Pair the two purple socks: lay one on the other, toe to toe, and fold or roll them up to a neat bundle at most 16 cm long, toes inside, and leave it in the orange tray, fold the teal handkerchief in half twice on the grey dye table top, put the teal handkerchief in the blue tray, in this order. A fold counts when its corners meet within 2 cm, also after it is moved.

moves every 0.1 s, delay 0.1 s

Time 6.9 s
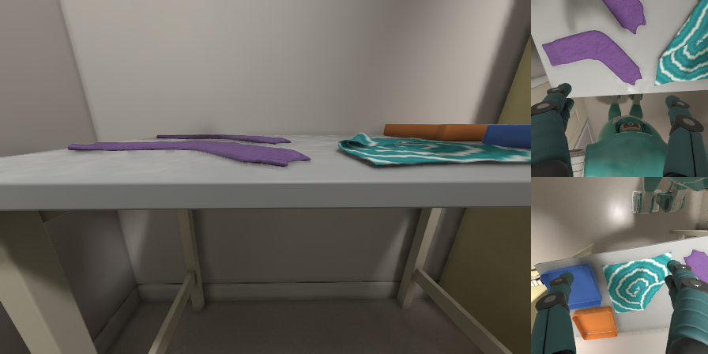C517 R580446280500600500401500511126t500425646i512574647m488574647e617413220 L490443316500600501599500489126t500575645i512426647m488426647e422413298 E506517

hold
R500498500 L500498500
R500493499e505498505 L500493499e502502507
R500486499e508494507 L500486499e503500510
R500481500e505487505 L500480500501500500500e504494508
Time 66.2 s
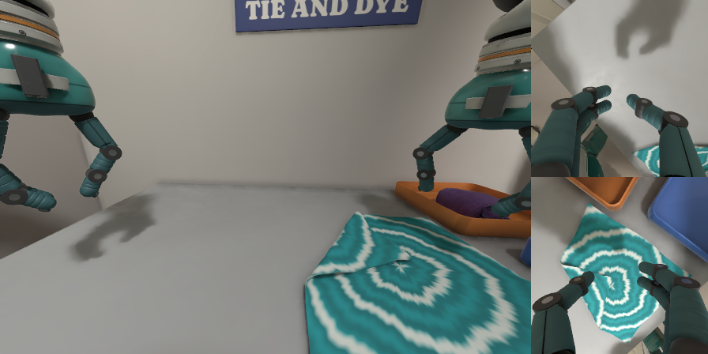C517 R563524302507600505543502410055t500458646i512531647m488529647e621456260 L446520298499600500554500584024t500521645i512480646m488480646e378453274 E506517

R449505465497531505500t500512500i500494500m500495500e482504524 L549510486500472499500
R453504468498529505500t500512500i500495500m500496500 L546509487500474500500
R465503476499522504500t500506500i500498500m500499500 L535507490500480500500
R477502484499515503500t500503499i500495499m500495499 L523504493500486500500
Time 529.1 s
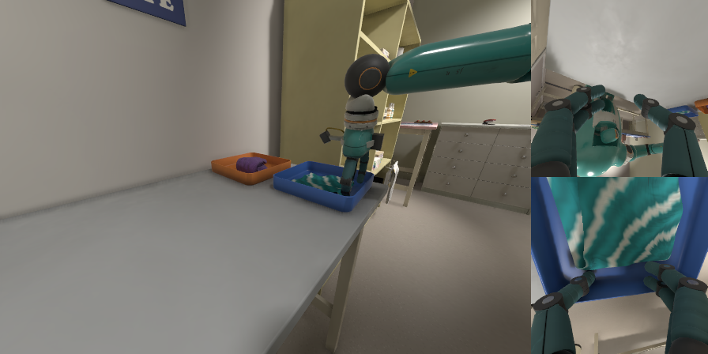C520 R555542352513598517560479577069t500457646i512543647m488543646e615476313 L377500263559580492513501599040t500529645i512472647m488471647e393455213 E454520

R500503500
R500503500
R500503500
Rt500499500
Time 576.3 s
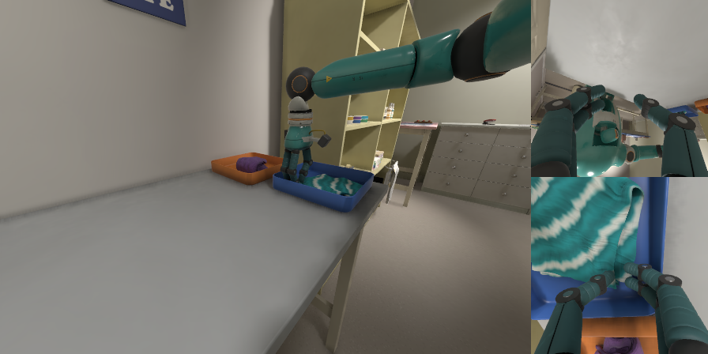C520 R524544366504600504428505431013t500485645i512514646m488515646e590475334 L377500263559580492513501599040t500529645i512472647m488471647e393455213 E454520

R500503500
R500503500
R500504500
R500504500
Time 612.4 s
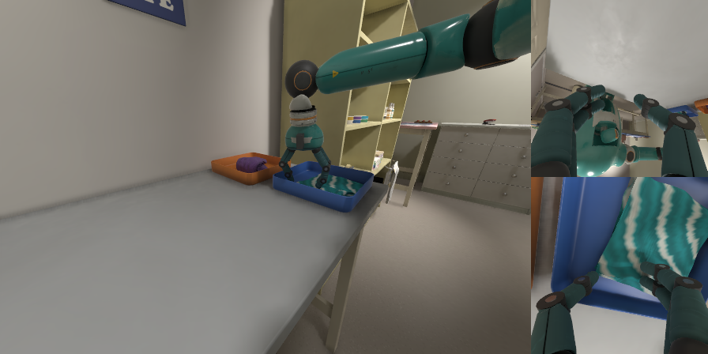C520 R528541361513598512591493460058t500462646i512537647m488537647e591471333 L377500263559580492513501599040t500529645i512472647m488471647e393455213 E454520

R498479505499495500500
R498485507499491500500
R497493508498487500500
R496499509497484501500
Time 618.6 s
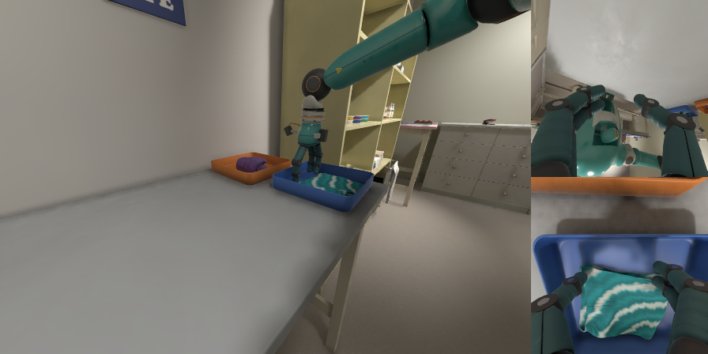C520 R531543375497600504563498578092t500445646i512554647m488554647e589455333 L377500263559580492513501599040t500529645i512472647m488471647e393455213 E454520

R500500501500499500500t500498500i500501500m500501500
R499500502500497501500
R498501504499494501500
R499503503i500501500m500501500
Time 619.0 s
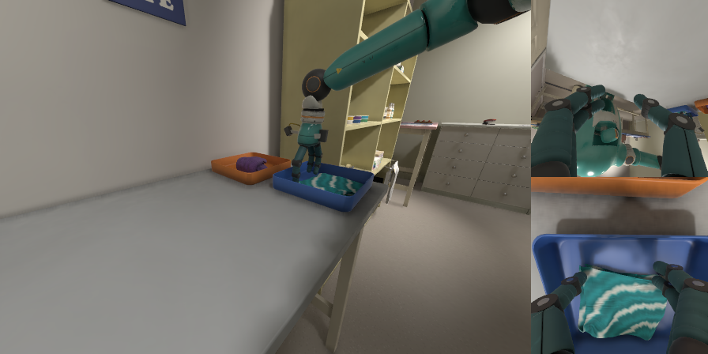C520 R531543376496600504560499580094t500444646i512555647m488555647e589456333 L377500263559580492513501599040t500529645i512472647m488471647e393455213 E454520

R500504501
R501503499500502500500
R502502499500505500500
R502503499500504500500
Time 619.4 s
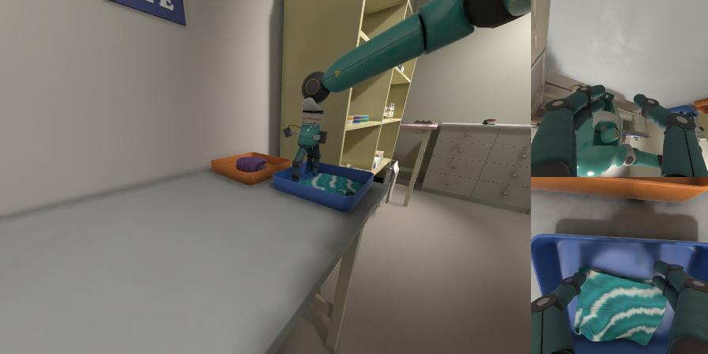C520 R530544376496600503559500581095t500443646i512555647m488555647e589457333 L377500263559580492513501599040t500529645i512472647m488471647e393455213 E454520

R501504499
R500505500
R500505500
hold
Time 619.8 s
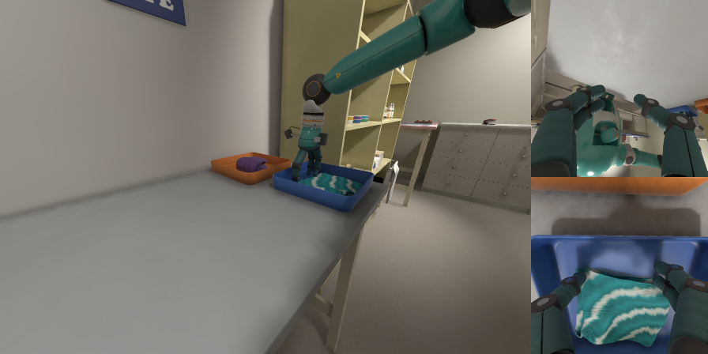C520 R531545376496600503562500579095t500443646i512555647m488555647e589457334 L377500263559580492513501599040t500529645i512472647m488471647e393455213 E454520

hold
R500501500501500498500
R500499499503501497500
R501499499502502499500
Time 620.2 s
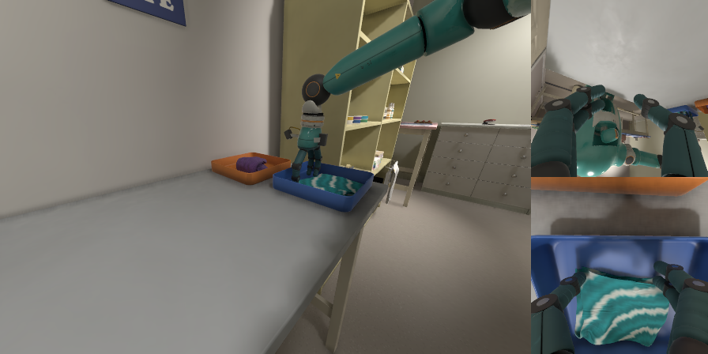C520 R531545376497600504562498579095t500443646i512555647m488556646e589457334 L377500263559580492513501599040t500529645i512472647m488471647e393455213 E454520

R501501499500502500500
R501504500498502501500t500500499
R501506500498501502500
hold
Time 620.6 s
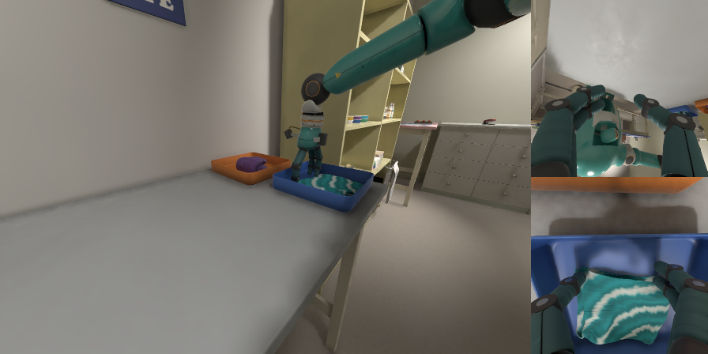C520 R531545376498600505564498577096t500443645i512555647m488556647e589457334 L377500263559580492513501599040t500529645i512472647m488471647e393455213 E454520

Rt500501500
hold
Rt500501501
R500504500499500501500t500505501i500496500m500495501
R500504499t500506501i500495500m500494501
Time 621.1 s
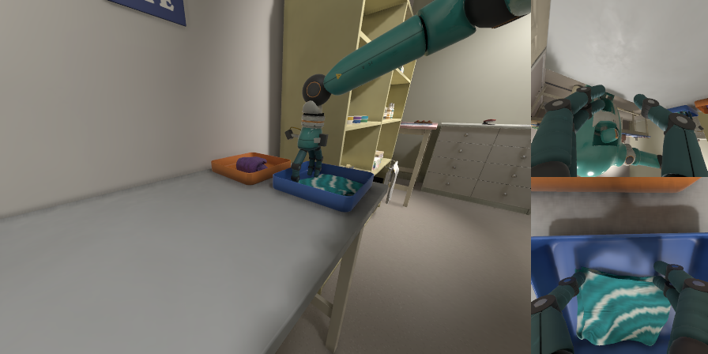C520 R531546376497600505564498577096t500443645i512555647m488556646e589457334 L377500263559580492513501599040t500529645i512472647m488471647e393455213 E454520

R499504498m500494500
Ri500497500
R498505498i500498500m500494500
R498505498m500495501
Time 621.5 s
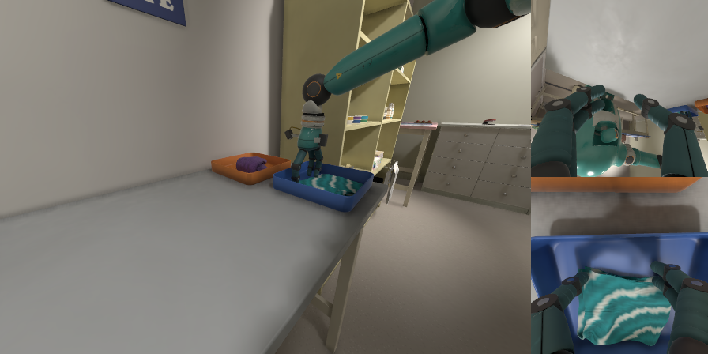C520 R531546375496600504564499576088t500447645i512551647m488554646e589457333 L377500263559580492513501599040t500529645i512472647m488471647e393455213 E454520

R498504498i500497500
R498504498t500508500i500492500m500489501
R497505497t500515500i500487500m500484501
R497505497t500516499i500487499m500483500
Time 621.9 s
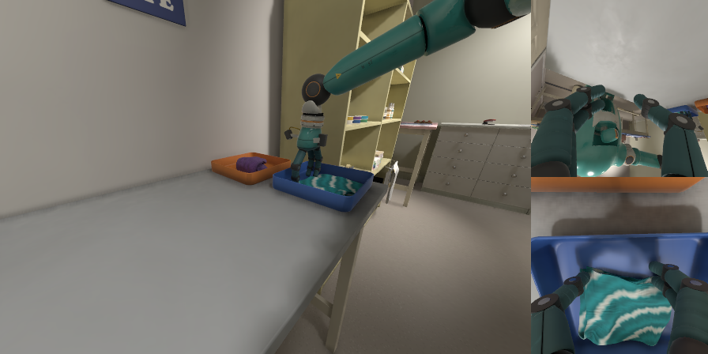C520 R530545375496600504564499576083t500450646i512547647m488553646e589457334 L377500263559580492513501599040t500529645i512472647m488471647e393455213 E454520

Rt500509499i500492499
R499505498t500507499i500493499m500487500
Rt500504500i500494500m500489500
Rt500502500i500496500
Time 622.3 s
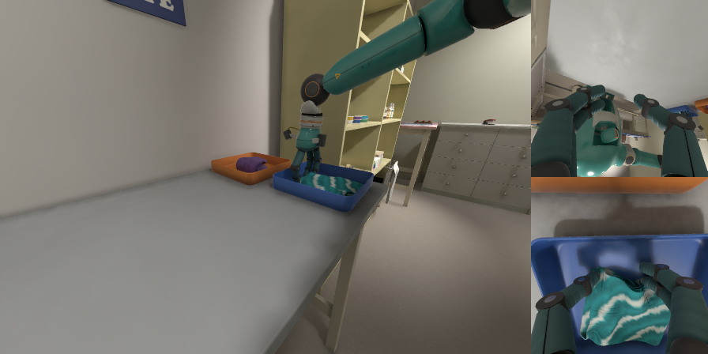C520 R530546375497600505564498576056t500464645i512534646m488540645e589457334 L377500263559580492513501599040t500529645i512472647m488471647e393455213 E454520

Rm500494501
Ri500499500
hold
R500505499499500500500t500499501i500501501m500498501
Rt500496501i500505501m500501501
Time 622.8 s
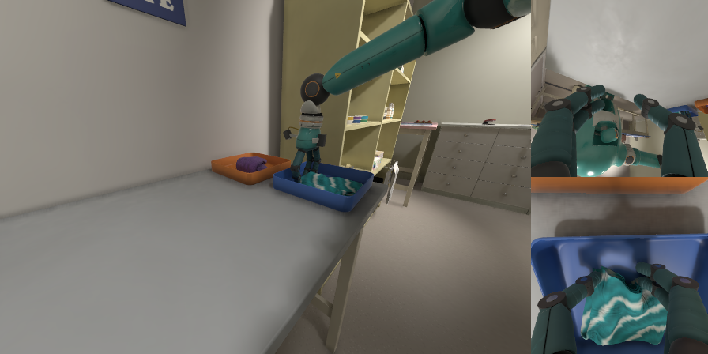C520 R530546374497600505564498576049t500466645i512530646m488534646e589457334 L377500263559580492513501599040t500529645i512472647m488471647e393455213 E454520

R500505499499500500500t500494501i500509501m500505501
Rt500495500i500506500m500504501
Rt500491500i500508500m500509501
Rt500493501i500503500
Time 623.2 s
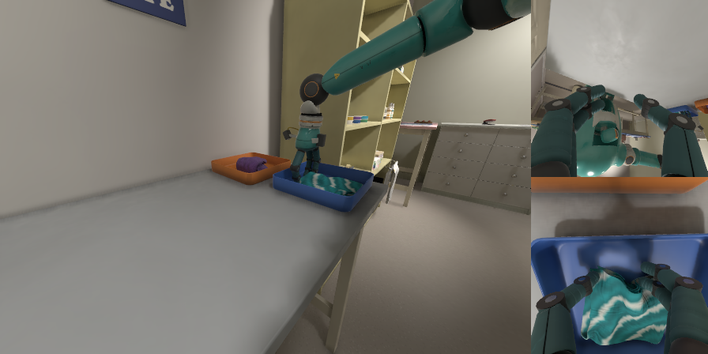C520 R530546374497600505565498576057t500462645i512538647m488535645e589457334 L377500263559580492513501599040t500529645i512472647m488471647e393455213 E454520

R501505500t500489500i500506500m500514501
Rt500492500i500503500
R501506501t500489500i500506500m500515501
Rt500491500m500512501
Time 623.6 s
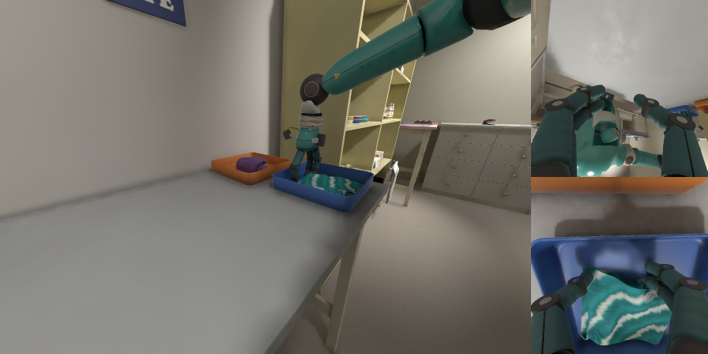C520 R530546375497600505565498576077t500452645i512544647m488547646e588457334 L377500263559580492513501599040t500529645i512472647m488471647e393455213 E454520

Rt500490500i500506500m500513501
R501506499t500491500i500506500m500510500
Rt500492499i500506500m500508499
R501506500m500503499
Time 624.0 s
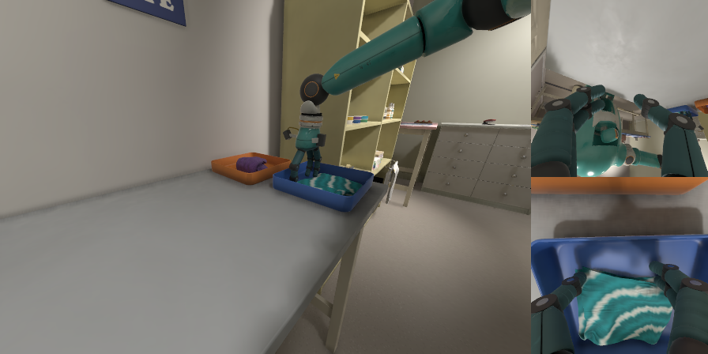C520 R530546375497600505565498576094t500443645i512550647m488559647e588457334 L377500263559580492513501599040t500529645i512472647m488471647e393455213 E454520

Rt500497500m500500499
R501505499t500503501i500499500m500502501
Rt500512501i500495500m500495502
Rt500519501i500490500m500489502
Rt500522500i500487500m500483502
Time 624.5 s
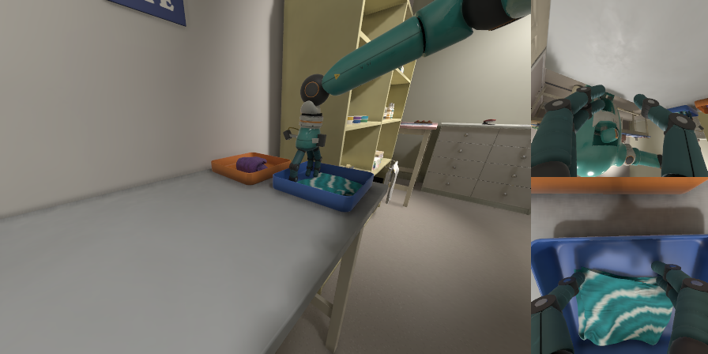C520 R530546375497600504565499576095t500444645i512551647m488561646e589457334 L377500263559580492513501599040t500529645i512472647m488471647e393455213 E454520

hold
Rm500488501
Rt500501500i500499500m500492500
Rt500504499i500495499m500487499
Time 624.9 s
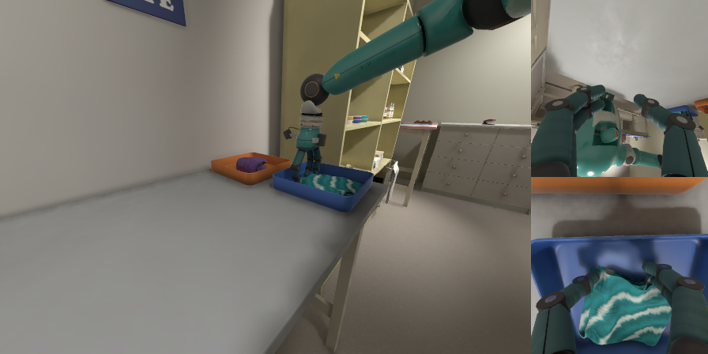C520 R530545375497600505565498576065t500464645i512539647m488552647e589457334 L377500263559580492513501599040t500529645i512472647m488471647e393455213 E454520

Rt500503500m500489500
Rt500502500
Ri500498500
R500501501500500500500m500494500
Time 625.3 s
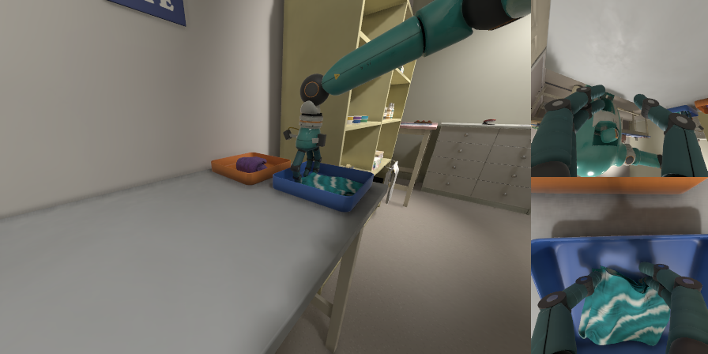C520 R530546375498600505565498576057t500466645i512534646m488546646e589457334 L377500263559580492513501599040t500529645i512472647m488471647e393455213 E454520

Rt500501500
R500501500i500499500m500495500
Rt500502500i500498500
Rm500497500
Rt500502500i500498500m500497500
R500500500t500502500m500497500
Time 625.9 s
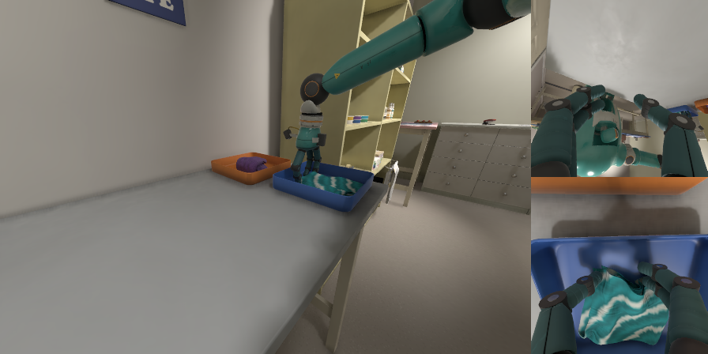C520 R530545375498600505565497576051t500468645i512532646m488539646e589457334 L377500263559581492513501599040t500529645i512472647m488471647e393455213 E454520

Ri500498500m500497500
Rt500502500
Rt500502500i500498500m500497500
hold
Rt500495501i500505501m500503501
Rt500483501i500517501m500512501
Rt500474500i500525500m500519500
Rt500476500i500521500m500518500
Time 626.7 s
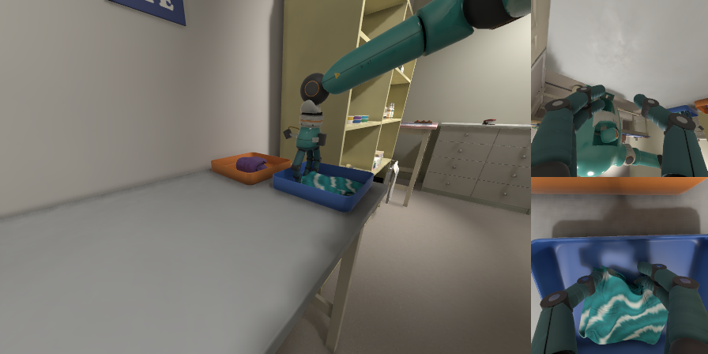C520 R530545375498600505565498576057t500464646i512536647m488540647e589457334 L377500263559580492513501599040t500529645i512472647m488471647e393455213 E454520

Rt500481499m500514499
Rt500488498i500505499m500505499
Rt500492498
Rt500496499m500499500
